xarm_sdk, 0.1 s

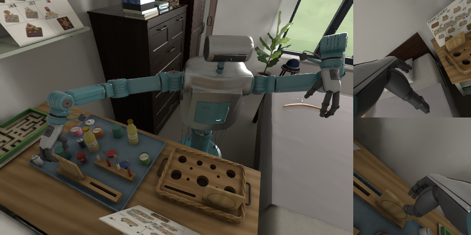R 569 -681 182, 1 0 -100, 92 -38 1, 30, tips 15 25 124, 21 70 125, 5 69 125. L 431 321 394, 0 0 -100, -100 0 0, 96, tips 15 12 123, 21 -106 124, 4 -106 125. Base. Camera 986 -222 778, -75 1 -66, -3 100 4
right.set_servo_cartesian([568.7, -681.4, 181.6, 179.6, -0.1, 67.7])
right.set_gripper_position(265)
right.move_thumb(14.7, 24.5, 124.1)
right.move_index(21.4, 69.5, 125.3)
right.move_middle(4.5, 69.4, 125.1)
left.set_servo_cartesian([431.5, 320.6, 393.7, 179.8, 0.0, -89.9])
left.set_gripper_position(850)
left.move_thumb(15.2, 12.0, 123.1)
left.move_index(21.2, -105.7, 124.2)
left.move_middle(4.1, -106.2, 125.3)
base.move(0.0, 0.0, 0.0)

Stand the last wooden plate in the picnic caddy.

right.set_servo_cartesian([568.1, -681.4, 177.7, 179.6, 0.0, 67.6])
right.set_gripper_position(263)
right.move_thumb(14.9, 24.8, 124.1)
right.move_index(21.4, 69.1, 125.3)
right.move_middle(4.5, 69.0, 125.0)
base.move(-0.1, 0.0, 0.0)
